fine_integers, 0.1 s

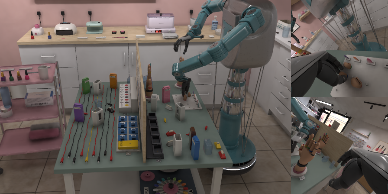R 385 -196 207, 28 36 -89, 84 36 41, 58, tips 15 10 124, 21 83 125, 4 83 125. L 404 163 38, 0 0 -100, 55 84 0, 17, tips 15 -31 124, 21 -64 125, 4 -62 126. Base. Camera 765 1960 921, -5 -89 -45, -100 5 0
38501,-19575,20674,15974,25508,7216,5840,1478,1001,12421,2118,8334,12546,360,8348,12519,40391,16268,3813,-8935,-30086,-42,1704,1504,-3089,12425,2117,-6379,12530,388,-6207,12570,0,0,0

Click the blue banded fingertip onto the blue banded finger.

38500,-19577,20670,15976,25510,7216,5847,1480,1010,12422,2121,8314,12545,363,8280,12520,40410,16266,3846,-8935,-30085,-44,873,1504,-3489,12425,2117,-5879,12530,388,-5607,12569,0,0,0
